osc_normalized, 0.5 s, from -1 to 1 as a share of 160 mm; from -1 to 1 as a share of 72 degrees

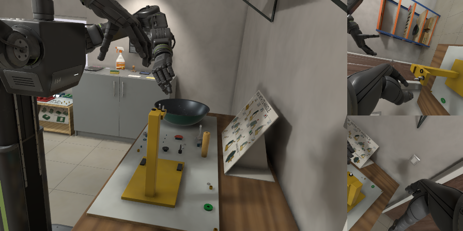R 432 -309 464, 0 0 -100, 100 0 0, 81, tips 13 -10 103, 18 89 104, 3 90 105, -11 90 102, -24 88 86. L 490 -63 346, 49 -19 -85, 19 98 -11, 7, tips 12 -25 105, 13 -53 105, 6 -36 62, -9 -33 56, -18 -33 50. Base. Camera 609 -833 538, -12 94 -33, 99 15 8

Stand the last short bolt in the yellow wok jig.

[0.002, 0.007, 0.001, 0.000, 0.000, 0.000, -1.00, 0.000, 0.000, 0.000, 0.000, 0.000, 0.000, 0.000, 0.000, 0.000, 0.000, 0.000, 0.000, 0.000, 0.000, 0.000, 0.107, 0.544, -0.438, 0.002, 0.011, -0.075, 0.84, 0.000, 0.000, 0.000, 0.000, 0.000, 0.000, 0.000, 0.000, 0.000, 0.000, 0.000, 0.000, 0.000, 0.000, 0.000, 0.000, 0.000, 0.000]
